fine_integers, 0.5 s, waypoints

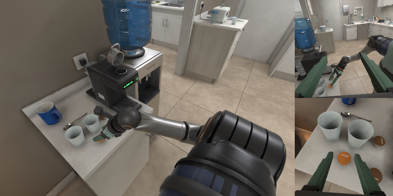R 455 -217 867, 65 17 -74, 25 -97 -1, 50. L 370 79 1293, -20 -97 -16, -98 20 1, 80. Camera 91 -67 1371, 45 -60 -66, -80 -60 0
45543,-21737,86729,-28193,-3565,-10933,5032,36995,7901,129291,11695,-14254,9824,8000

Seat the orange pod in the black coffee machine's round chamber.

46651,-21795,82634,-28200,-3584,-10938,5032,36990,7893,129297,11694,-14254,9823,8000
